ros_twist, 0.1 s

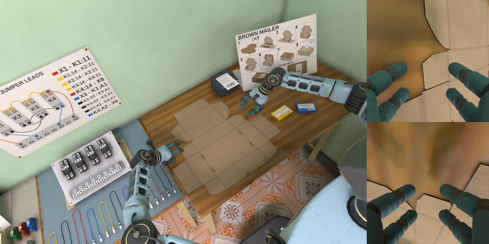R 606 -221 44, 26 39 -88, -94 -11 -32, 28, tips 19 -22 131, 19 22 131, -19 22 131, -19 -22 131. L 605 206 54, 24 -62 -74, -9 -78 62, 48, tips 19 32 131, 19 -32 131, -19 -32 131, -19 32 131. Base. Camera 105 281 888, 59 -18 -79, -50 -85 -18

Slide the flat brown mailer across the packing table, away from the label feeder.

right_twist: {linear: {x: -0.011, y: 0.002, z: -0.028}, angular: {x: 0.00, y: 0.00, z: 0.00}}
right_gripper: {position: 0.028}
right_thumb: {thumb_x: 0.000, thumb_y: 0.000, thumb_z: 0.000}
right_index: {index_x: 0.000, index_y: 0.000, index_z: 0.000}
right_middle: {middle_x: 0.000, middle_y: 0.000, middle_z: 0.000}
right_ring: {ring_x: 0.000, ring_y: 0.000, ring_z: 0.000}
left_twist: {linear: {x: -0.005, y: 0.003, z: -0.034}, angular: {x: 0.00, y: 0.00, z: 0.00}}
left_gripper: {position: 0.048}
left_thumb: {thumb_x: 0.000, thumb_y: 0.000, thumb_z: 0.000}
left_index: {index_x: 0.000, index_y: 0.000, index_z: 0.000}
left_middle: {middle_x: 0.000, middle_y: 0.000, middle_z: 0.000}
left_ring: {ring_x: 0.000, ring_y: 0.000, ring_z: 0.000}
cmd_vel: {linear: {x: 0.000, y: 0.000}, angular: {z: 0.00}}
